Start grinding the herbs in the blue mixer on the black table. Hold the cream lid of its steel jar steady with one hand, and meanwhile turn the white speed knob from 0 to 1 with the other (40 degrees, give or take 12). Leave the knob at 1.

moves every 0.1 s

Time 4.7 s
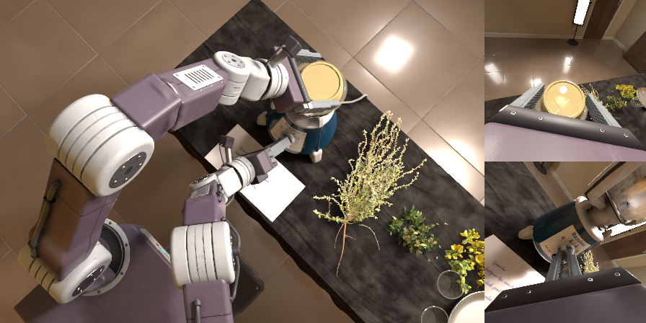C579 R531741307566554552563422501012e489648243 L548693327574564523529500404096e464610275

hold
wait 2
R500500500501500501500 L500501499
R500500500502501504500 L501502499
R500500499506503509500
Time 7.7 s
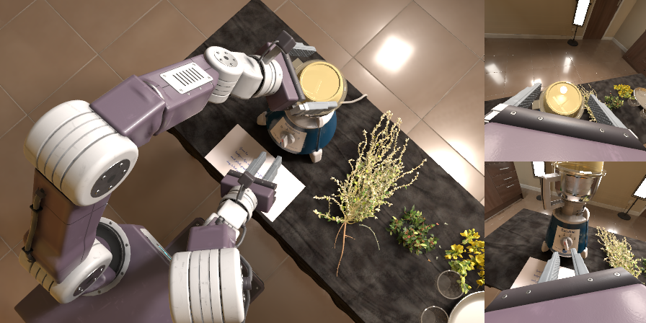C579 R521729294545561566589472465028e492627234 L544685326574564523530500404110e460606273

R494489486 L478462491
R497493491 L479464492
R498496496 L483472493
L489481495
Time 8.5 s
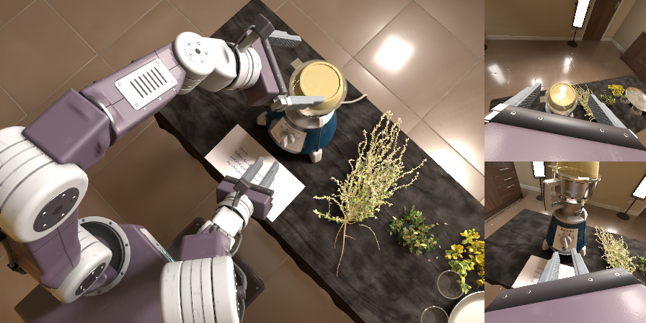C579 R520727291545561565589472465028e490623232 L535671324574564523529500404110e449598263

hold
hold
hold
hold
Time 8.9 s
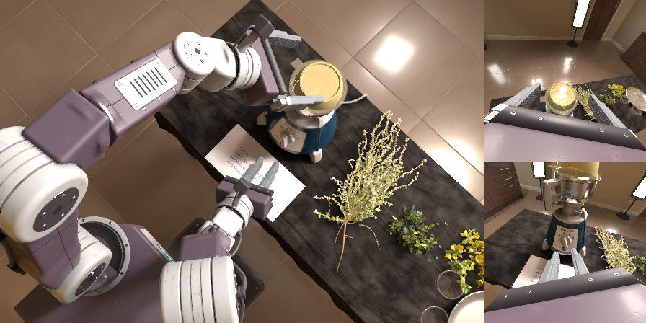C579 R520727291545561565589472465028e490623232 L535671324574564523529500404110e449598263

hold
hold
hold
hold
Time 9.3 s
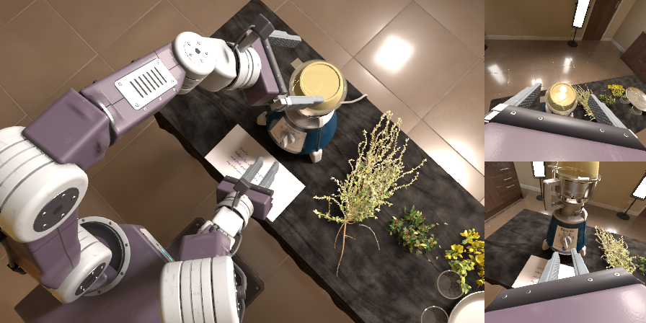C579 R520727291545561565589472465028e490623232 L535671324574564523529500404110e449598263

hold
hold
hold
hold
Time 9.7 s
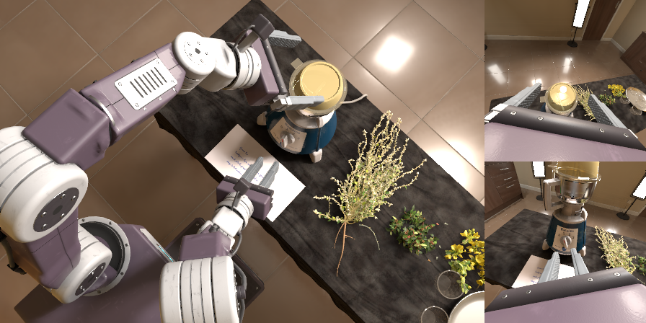C579 R520727291545561565589472465028e490623232 L535671324574564523529500404110e449598263

hold
hold
hold
hold
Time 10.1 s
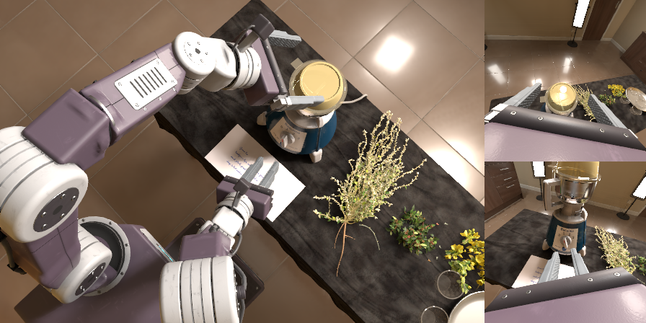C579 R520727291545561565589472465028e490623232 L535671324574564523529500404110e449598263

done
